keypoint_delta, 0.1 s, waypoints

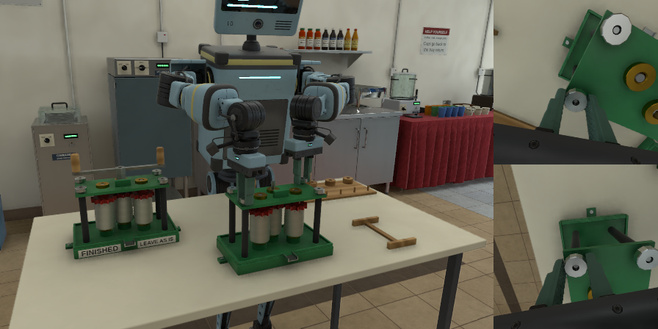R 1 347 936, 0 100 0, -50 0 86, 28. L 167 348 1106, 0 100 1, -80 0 -60, 28. Base. Camera 540, 0 27 96, 100 -1 0

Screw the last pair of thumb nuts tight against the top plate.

R500499501506500491495500508 L501499500493500493509500505 B500500500
